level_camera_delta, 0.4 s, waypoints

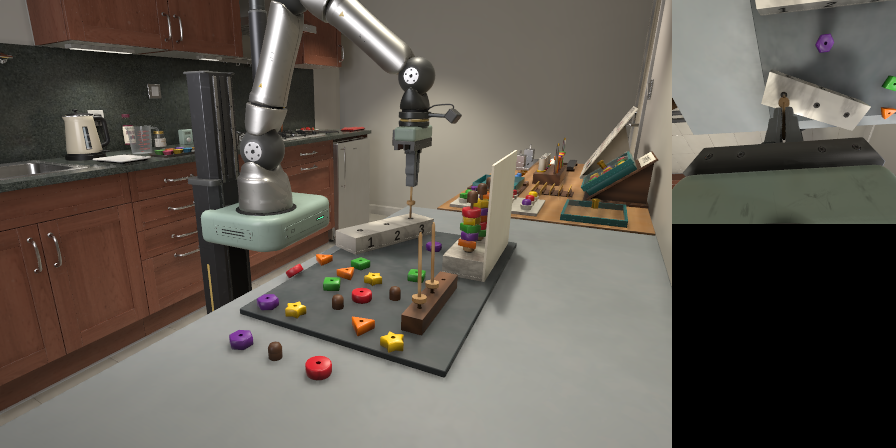R 169 179 948, -1 100 1, -51 0 -86, 4. Base. Camera 314, 0 28 96, 100 2 0

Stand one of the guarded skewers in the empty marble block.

R500504500500500500496 B500500500
